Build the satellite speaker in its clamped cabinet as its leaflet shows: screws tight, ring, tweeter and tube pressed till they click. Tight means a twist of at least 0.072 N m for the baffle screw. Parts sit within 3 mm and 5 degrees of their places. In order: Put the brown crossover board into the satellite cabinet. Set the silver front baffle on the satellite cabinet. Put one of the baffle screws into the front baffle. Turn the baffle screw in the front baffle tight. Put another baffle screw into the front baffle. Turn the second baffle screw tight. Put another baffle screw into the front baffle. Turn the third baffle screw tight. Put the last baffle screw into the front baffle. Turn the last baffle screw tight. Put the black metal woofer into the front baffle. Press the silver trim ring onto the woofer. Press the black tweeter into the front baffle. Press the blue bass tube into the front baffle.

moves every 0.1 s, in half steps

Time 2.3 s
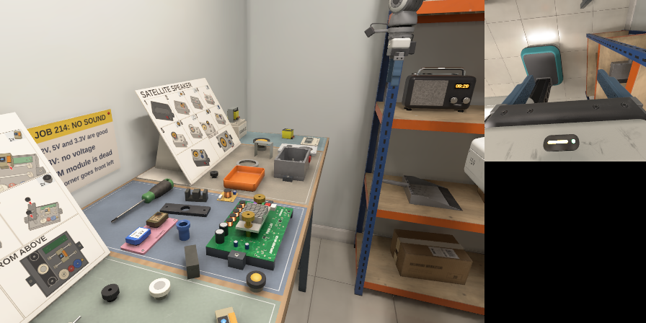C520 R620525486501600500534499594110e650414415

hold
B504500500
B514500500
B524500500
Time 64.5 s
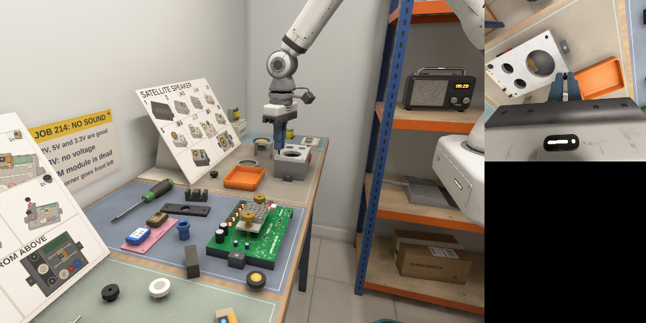C520 R527566451500600500437500422008e582437426

hold
R500500500
R498502501
R497504504
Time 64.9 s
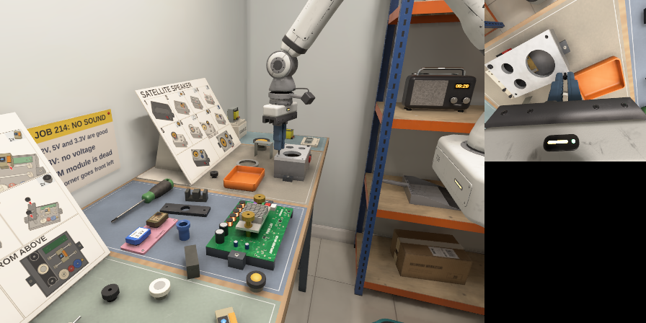C520 R527567452500600500437500422008e582437426

R495506504
R497506504
R499506503
R498506501
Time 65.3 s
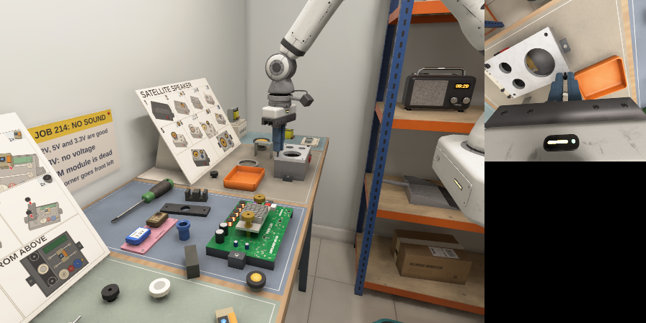C520 R526568452500600500437500422008e581438427

R500508500
R500510500
R500510500
R500510500
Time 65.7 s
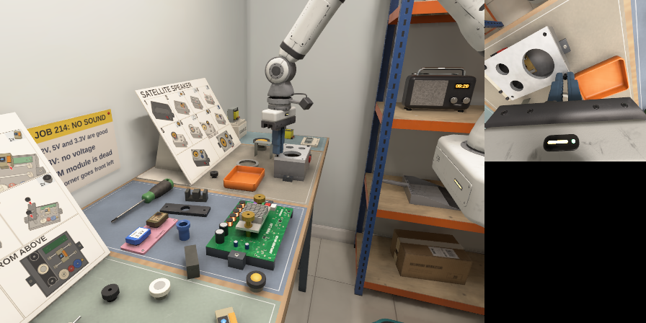C520 R526570452500600500437500422008e580439427

R500510500
R500510500
R501506502502500499500
hold
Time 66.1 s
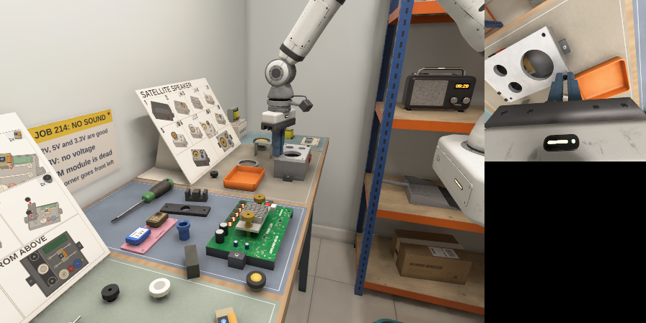C520 R526571452500600500437500422008e579440427

hold
R501504502500526500500
R501504502500554500500
R501504502500584500500
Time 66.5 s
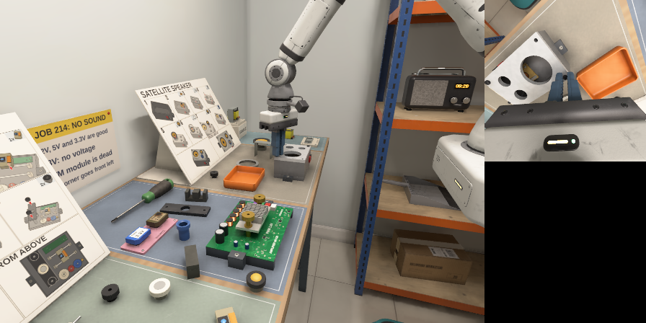C520 R526571452500600500419500442008e579440427

R501504502500606500500
R501504502499616498500
R501504502499620498500
R501504502501620497500
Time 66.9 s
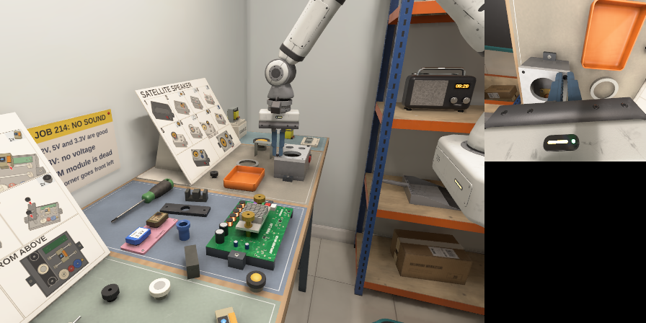C520 R526571452500600500403500525008e579440427

R501504502502620499500
R501504502500620500500
R503504501500620500500
R503504501499620498500
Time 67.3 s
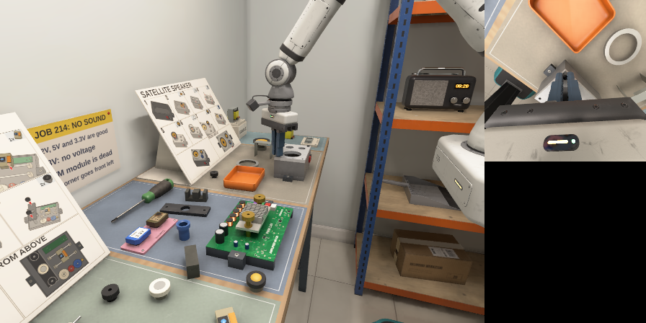C520 R526571452499600500458499591008e579440427

R503504501499620498500
R503502501499620498500
R503502501499620498500
R503502501499620498500
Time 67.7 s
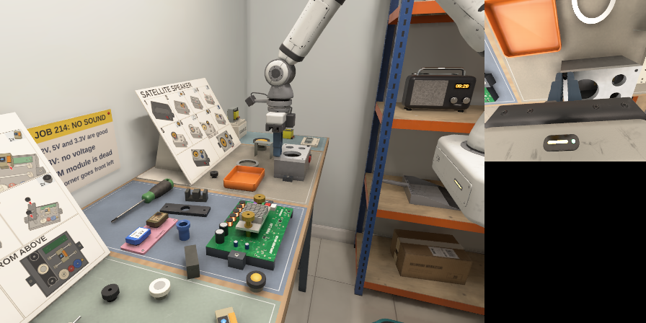C520 R526572452500600500534500594008e579440427

R503502501500620500500
R503502501500620500500
R503502501500620500500
R502502499500620500500
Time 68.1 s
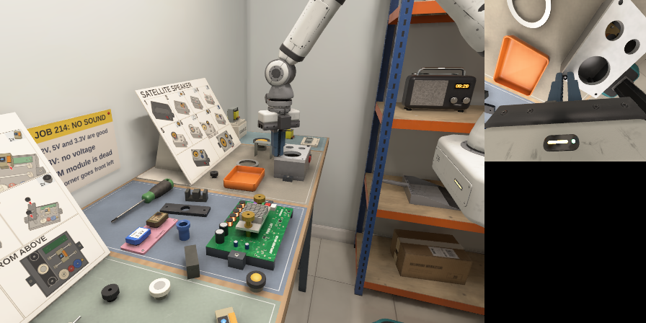C520 R526572452500600501598500522008e579440427

R500502500500620500500
R500502500499620498500
R500502500498620501500
R500502500500620500500
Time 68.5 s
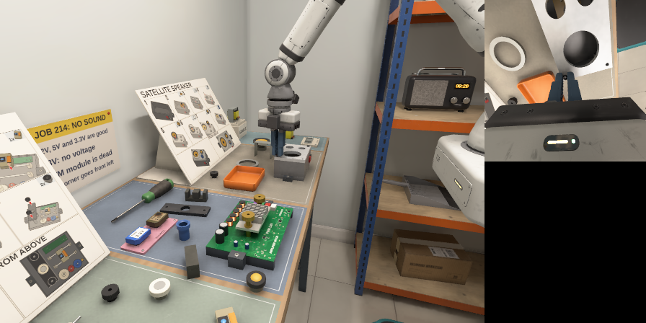C520 R526572452500600500578500438008e579440427

R500502500500620500500
R500500500500620500500
R500500500500616500500
R501500502500596500500
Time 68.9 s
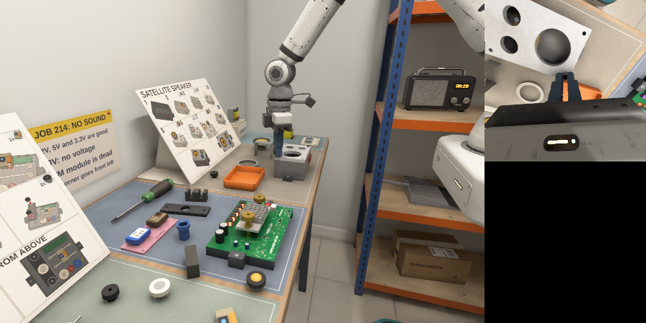C520 R526572452500600500504500400008e579440427

R501500502500564500510
R501500502500512500507
R501500502500462500500
R500500500500420500500
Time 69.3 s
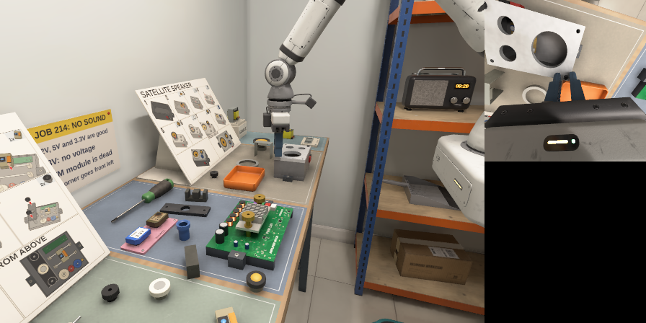C520 R526572452500600500506500400015e579440427

R500500500500392500500
R500500500501382502500
R500500500501382502500
R500498500500382500500
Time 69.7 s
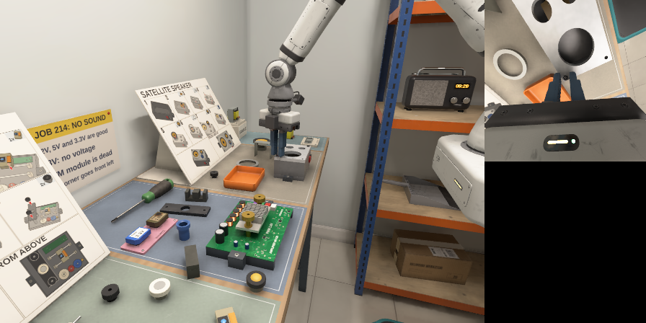C520 R526572452500600500581500441015e579440427

R500500500500382500500
R500500500500382500500
R500500500500380500500
R500498500500380500500
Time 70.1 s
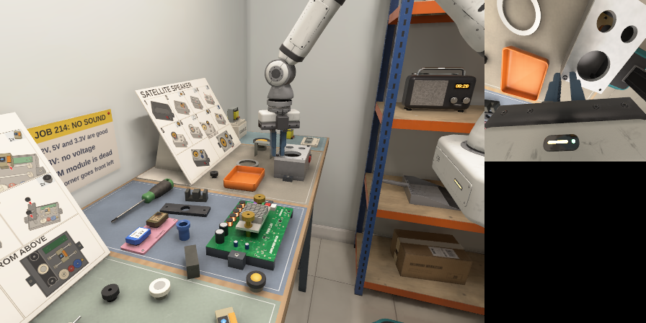C520 R526572452500600500597500526015e579440427

R500500500500382500500
R500500500500382500500
R500500500500382500500
R500500500500382500500
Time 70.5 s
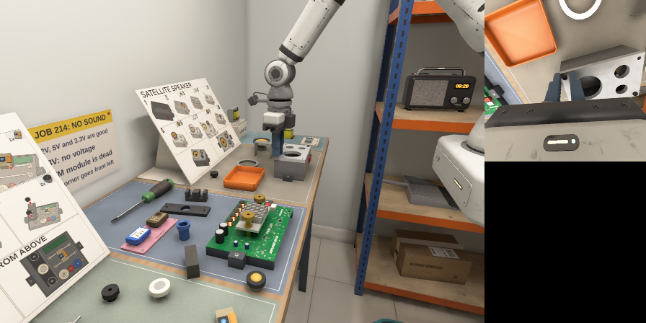C520 R526572452500600500541500591015e579440427

R500500500500382500500
R502500499500382500500
R502500499500380500500
R500498500501380502500
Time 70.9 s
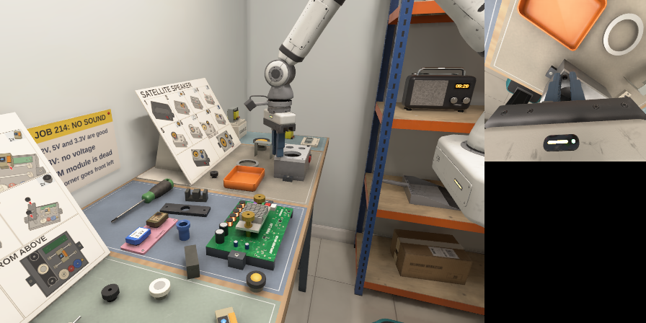C520 R526572452500600500454500589015e578440427

R500498500501382502500
R500500500500382500500
R500500500500382500500
R500500500500382500500
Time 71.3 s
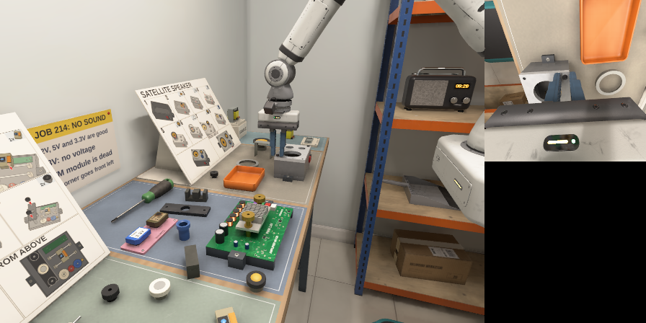C520 R526572452500600500402500521015e579440427

R500498500500382500500
R500500500500382500500
R500500500501386502500
R500500500501406502500
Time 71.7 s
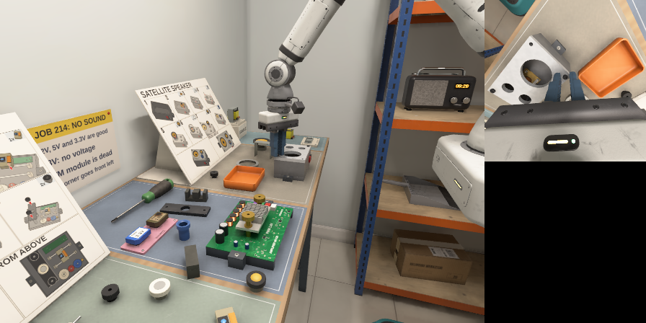C520 R526572452500600500420500440015e579440427

R500498500500432500492
R500500500500464500500
R500500500500488500500
hold
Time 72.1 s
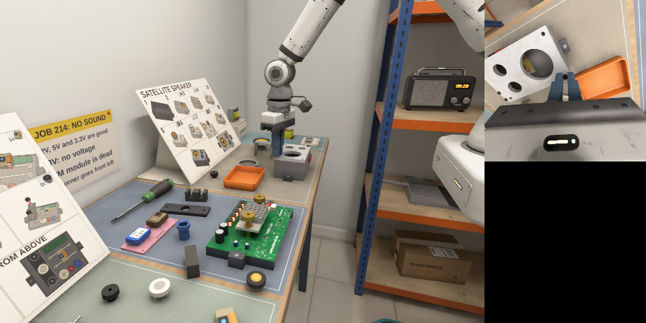C520 R526572452500600500437500423008e579440427

hold
R503500501500500500497
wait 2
R503500501500526500500
R503500501500554500500
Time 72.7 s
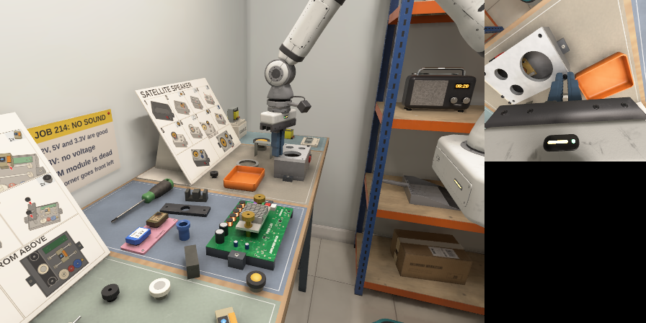C520 R526572452500600500427500431008e579440427

R502500499499584498500
R502500499499608498500
R502500499500618500500
R502500499500618500500
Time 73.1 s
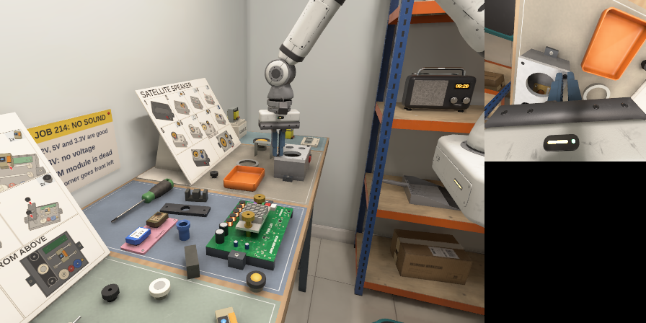C520 R526572452500600500400500503008e579440427

R500500500500618500500
R500500500499618498500
R500500500499618498500
R500500500500618500500
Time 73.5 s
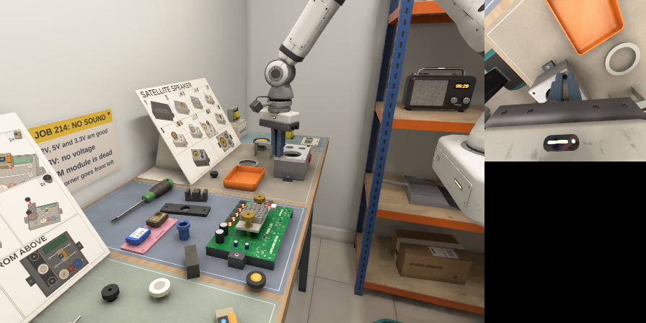C520 R526572452500600500440500580008e579440427

R500500500500618500500
R498500501500618500500
R498500501500620500500
R498500501500620500500
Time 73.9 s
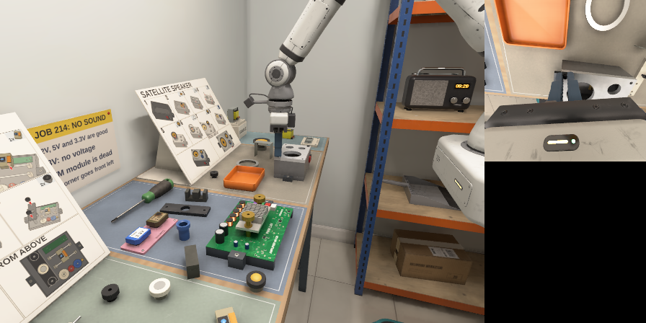C520 R526572452500600500524500597008e579440427

R499500503500618500500
R499500503500618500500
R499500503500618500500
R499500503500618500500
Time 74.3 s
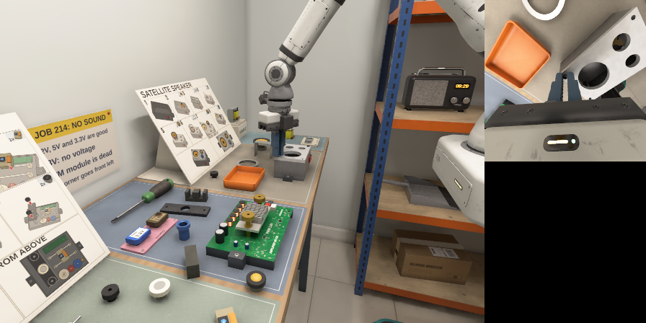C520 R526572452500600500591500542008e579440427

R499500503500618500500
R499500503500618500500
R500500504502618499500
R502500504502620499500
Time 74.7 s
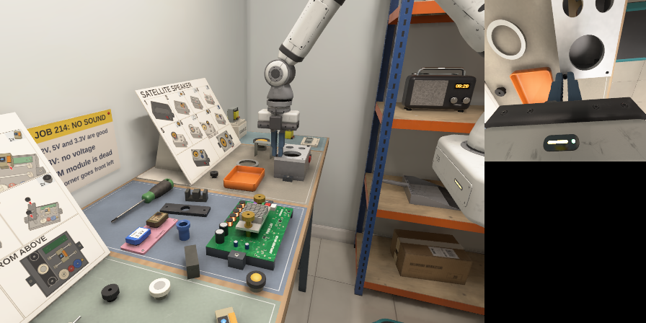C520 R526572452500600500590500456008e578440427

R502500504500620500500
R502500504500618500500
R502500504502618499500
R502500504502614499500
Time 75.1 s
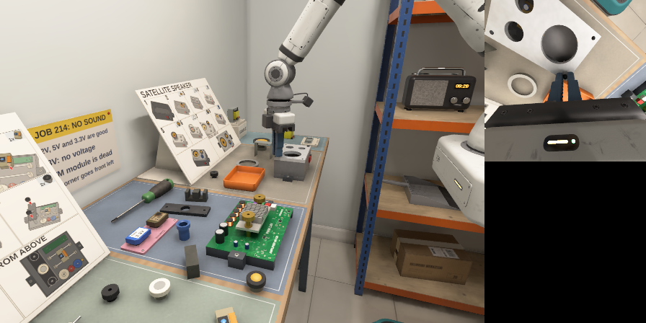C520 R526572452500600500523500403008e579440427

R503500501500594500500
R503500501500564500507
R503500501500512500500
R503500501502460499500
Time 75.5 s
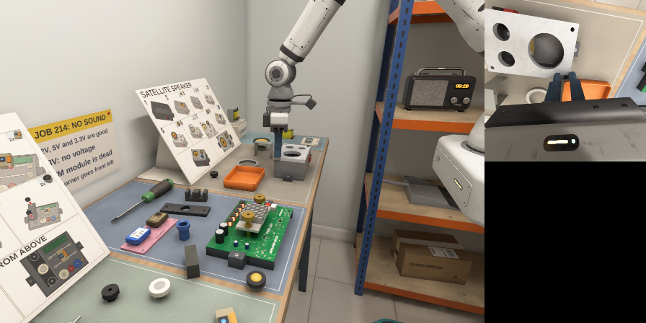C520 R526572452500600500493500400015e579440427

R501500502502418499500
R500500500500394500500
R500500500500384500500
R500500500500382500500
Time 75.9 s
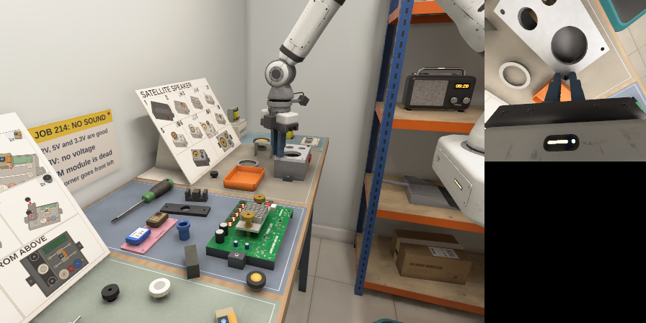C520 R526572453500600500566500425015e579440427

R499500498500382500500
R500498500500382500500
R500498500500380500500
R500500500500380500500
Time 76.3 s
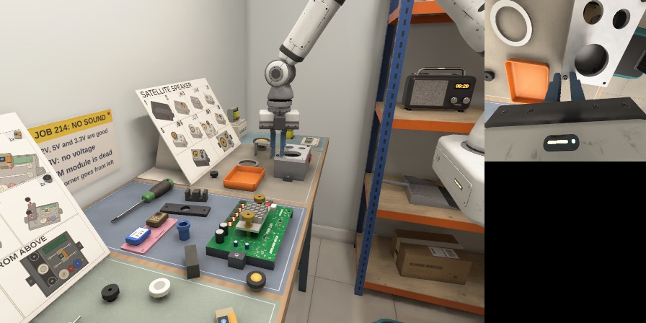C520 R526572452500600500600500505015e579440427

R500500500500382500500
R500500500500382500500
R500498500500382500500
R500500500500382500500
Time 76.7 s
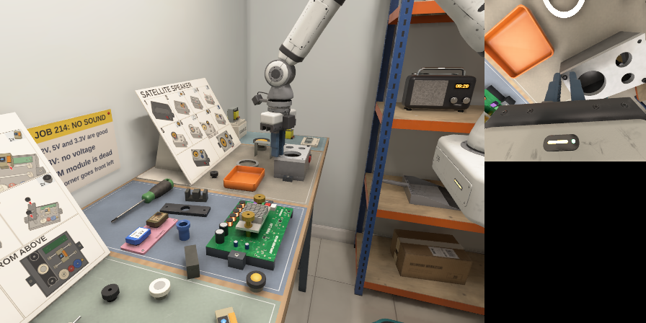C520 R526572452500600500559500580015e579440427

R500500500500382500500
R502500499500382500500
R502498499500380500500
R500500500500380500500
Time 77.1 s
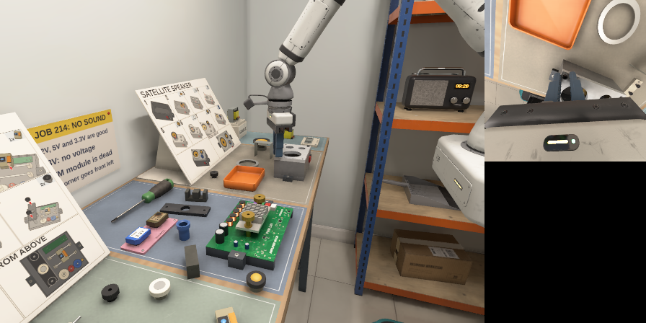C520 R526572452500600500474500597015e579440427

R500500500500382500500
R500500500500382500500
R500498500501382502500
R500500500501382502500
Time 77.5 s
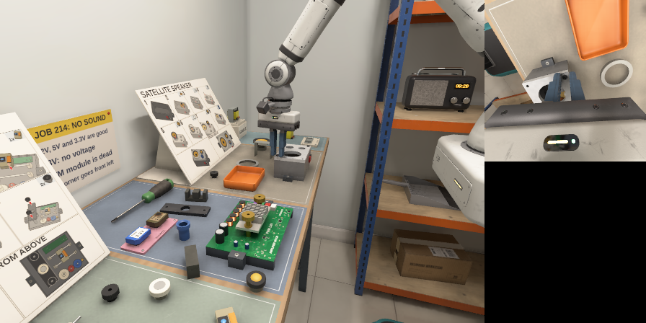C520 R526572452500600500409500541015e578440427

R501500502500382500500
R501500502500382500500
R500500500500382500500
R502498499500384500500
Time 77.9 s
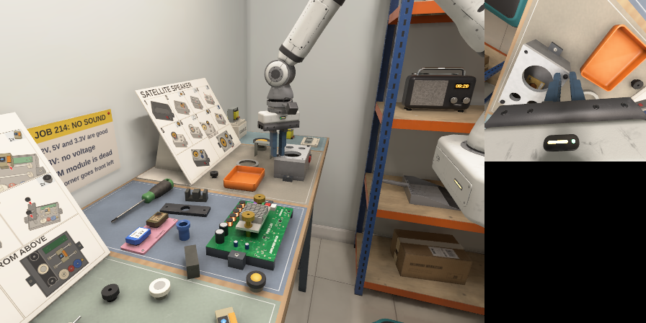C520 R526572452500600500411500455015e578440427

R500498500500406500500
R500500500500432500492
R500500500500464500500
hold
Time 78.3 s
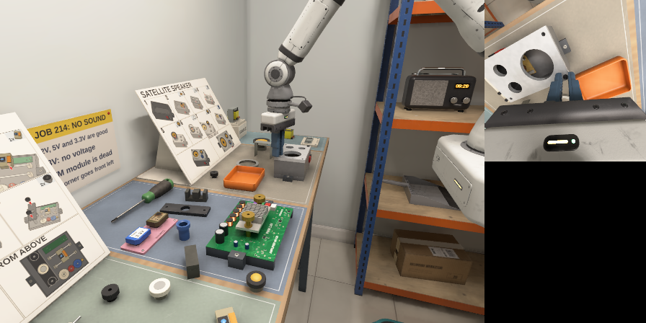C520 R526572452500600500437500422009e578440427

hold
R503500501500500500500
hold
R503500501500500500497
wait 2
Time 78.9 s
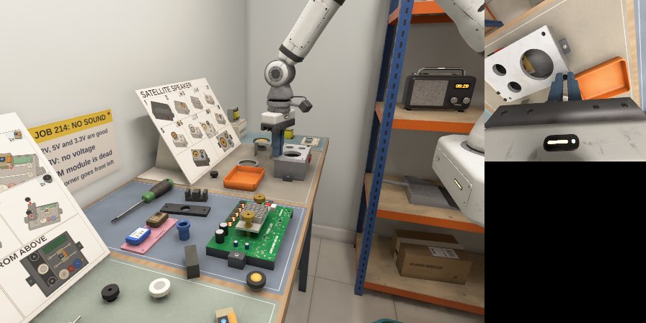C520 R526572452500600500437500422008e579440427

R503500501500526500500
R503500501500554500500
R503500501500584500500
R503500501499608498500
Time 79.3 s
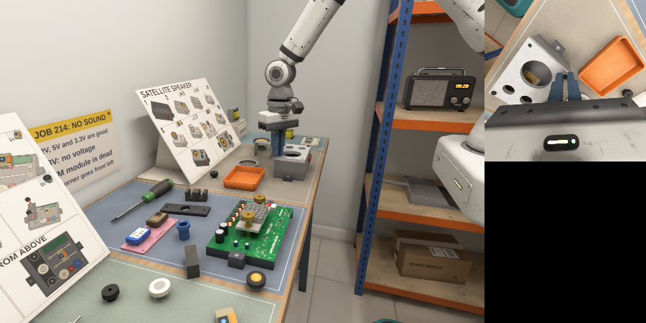C520 R526572452500600500409500459008e579440427

R502500499499618498500
R500500500500620500500
R500500500502620499500
R500500500499618498500
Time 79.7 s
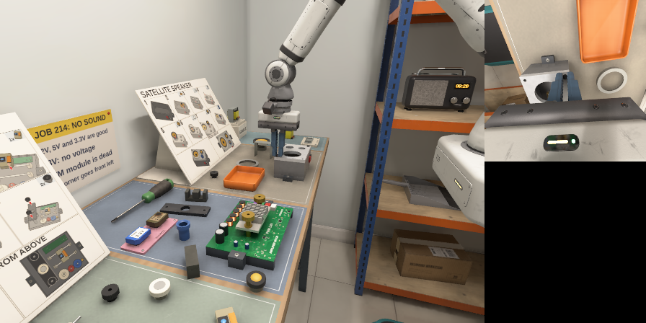C520 R526572452500600500411500546008e579440427

R500500500499618498500
R500500500500618500500
R500500500500618500500
R500500500500620500500
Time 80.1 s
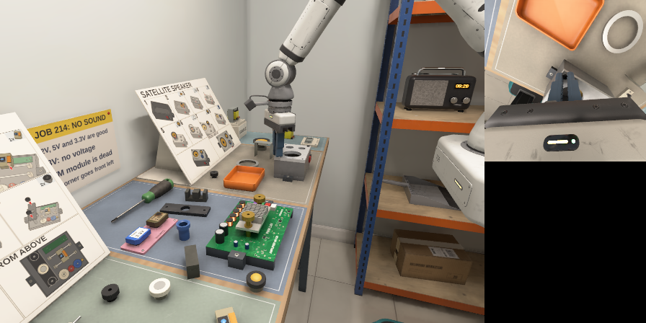C520 R526572452500600500480500598008e579440427

R498500501500620500500
R499500503500618500500
R499500503500618500500
R499500503500618500500
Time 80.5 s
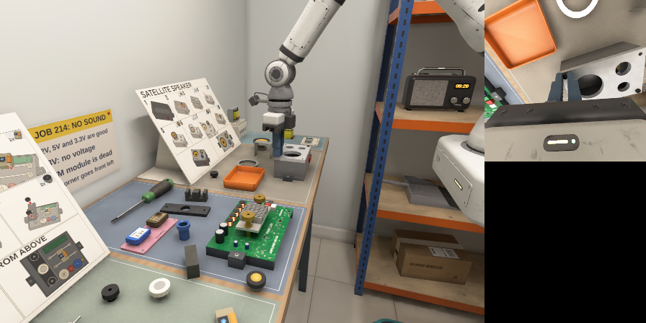C520 R526572452500600500563500577008e578440427

R499500503500620500500
R499500503500620500500
R499500503500618500500
R501500502500618500500
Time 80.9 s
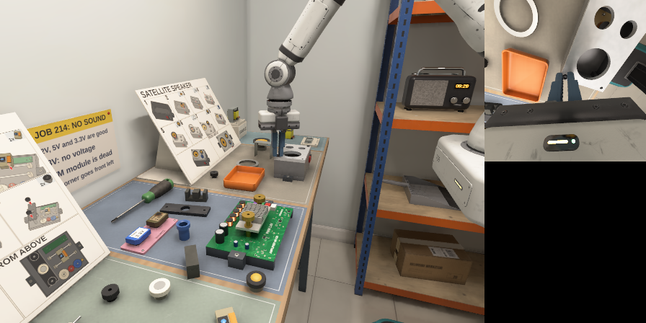C520 R526572452500600500600500499008e578440427

R501500502500618500500
R501500502500618500500
R501500502502620499500
R501500502502620499500
